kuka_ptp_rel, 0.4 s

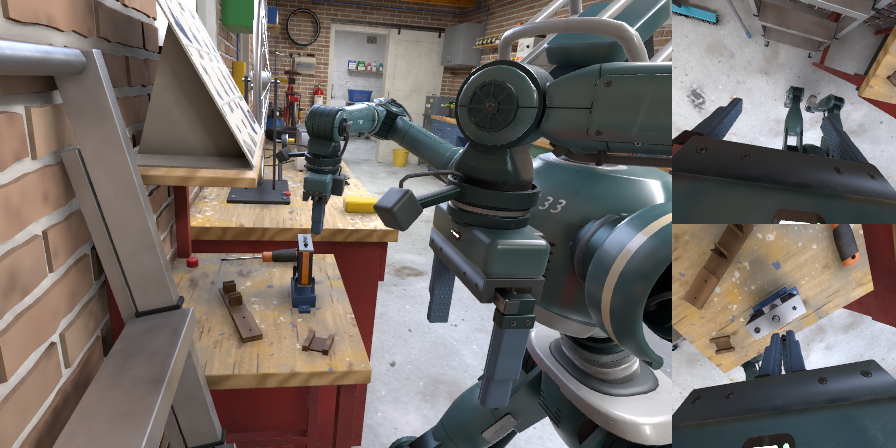R joints 123 51 -108 114 -73 95 -105, 403 -237 164, 2 -12 -99, -28 -95 11, 8. L joints -11 126 35 123 -50 86 -133, 320 266 227, 0 0 -100, 0 -100 0, 110. Torso joints 302. Base. Camera 491 575 444, -15 -94 -32, -99 13 6

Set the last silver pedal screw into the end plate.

R: PTP_REL {A1 -3.38, A2 5.42, A3 1.21, A4 -5.30, A5 0.05, A6 -1.88, A7 -23.44}
R: GRIP(0.0)
L: PTP_REL {A1 0.00, A2 -0.09, A3 -0.07, A4 0.13, A5 -0.11, A6 -0.08, A7 0.04}
